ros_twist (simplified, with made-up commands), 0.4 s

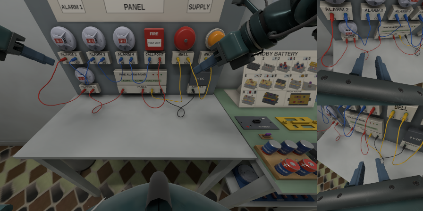R 439 -130 287, 55 45 -71, 62 -78 -1, 28. L 475 362 298, 66 -24 -72, -34 -94 0, 28. Base. Head 0 40. Camera 114 0 412, 77 0 -64, 0 -100 0

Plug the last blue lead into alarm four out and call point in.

right_twist: {linear: {x: -0.058, y: -0.052, z: 0.000}, angular: {x: 0.00, y: -0.01, z: 0.22}}
right_gripper: {position: 0.028}
left_twist: {linear: {x: 0.000, y: 0.000, z: 0.000}, angular: {x: 0.00, y: 0.00, z: 0.00}}
left_gripper: {position: 0.028}
cmd_vel: {linear: {x: 0.000, y: 0.000}, angular: {z: 0.000}}
head: {pan: 0.00, tilt: 0.00}
